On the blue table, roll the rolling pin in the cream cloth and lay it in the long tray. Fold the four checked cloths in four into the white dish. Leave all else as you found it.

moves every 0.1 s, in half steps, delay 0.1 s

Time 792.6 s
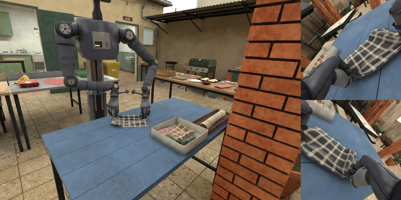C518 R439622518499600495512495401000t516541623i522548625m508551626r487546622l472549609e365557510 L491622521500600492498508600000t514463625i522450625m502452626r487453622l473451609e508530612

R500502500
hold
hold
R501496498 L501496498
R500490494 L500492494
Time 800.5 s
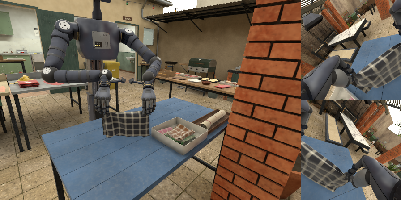C518 R444581438500599483512483402000t516542623i522548625m508551626r487546622l472549609e359539468 L497581442501598480498520598000t514462625i522450626m502452626r487453622l473451609e512523553

R492500523 L494498524
R490498535502500501500e494504504 L490498535502500501500
R486498548e491506507 L487498547504500502500
R484498554502500501500 L486498555
R481498559504500502500 L481500559504500500500
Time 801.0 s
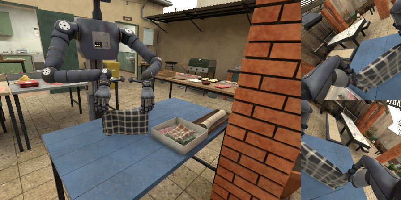C518 R441581447500599484513484402000t516542623i522548625m508551626r487546622l472549609e357541470 L494580451501598482498518598000t514462625i522450626m502452626r487453622l473451609e515524562

R483498560504500500500 L483500560
R486500559504500500500 L484498558504500500500
R486500559 L486500559
R486500559504500502500e499510517 L488500560504500502500
R488500560504500502500e502510516 L488500560504500502500
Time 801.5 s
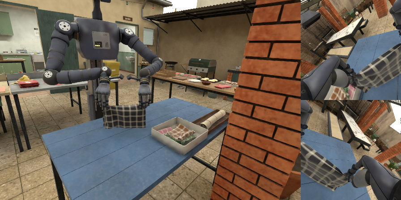C518 R437580466500599488513488402000t516542623i522548625m508551626r487546622l472549609e356545476 L490580469501599485497515599000t514462625i522450626m502452626r487453622l473451609e517525575

R488500560504500500500e501514522 L488500560504500500500
R488500560504500500500e502516525 L488500560504500500500
R489500561504500502500e507514525 L488500558504502502500
R489500561504500502500 L489500561504500502500
R490500559 L491502561504500500500
